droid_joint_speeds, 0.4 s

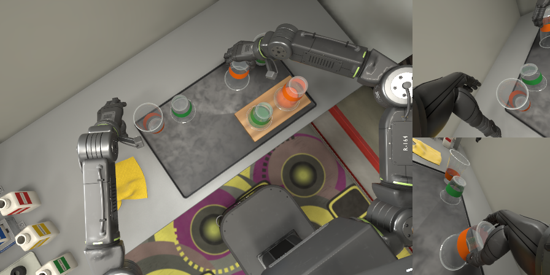R joints 106 40 -117 75 117 -42 -16, 647 -192 142, 0 0 -100, 75 66 0, 58, tips 13 5 104, 17 75 105, 3 76 106, -11 70 102, -23 72 91. L joints 109 37 -104 68 102 -57 5, 672 199 240, 0 0 -100, -90 44 0, 81, tips 13 11 103, 17 -89 104, 3 -90 105, -10 -90 102, -24 -88 86. Torso joints 681. Base. Camera 388 95 1025, 14 -7 -99, -57 -82 -2

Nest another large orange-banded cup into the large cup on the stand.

[0.37, -0.05, 0.11, -0.16, 0.18, -0.47, -0.02, 0.46, -0.003, 0.000, 0.000, 0.000, 0.000, 0.000, 0.000, 0.000, 0.000, 0.000, 0.000, 0.000, 0.000, 0.000, 0.000, 0.00, -0.01, 0.00, -0.01, 0.00, 0.00, 0.00, 0.00, 0.000, 0.000, 0.000, 0.000, 0.000, 0.000, 0.000, 0.000, 0.000, 0.000, 0.000, 0.000, 0.000, 0.000, 0.000, -0.002, 0.000, 0.000, 0.000]
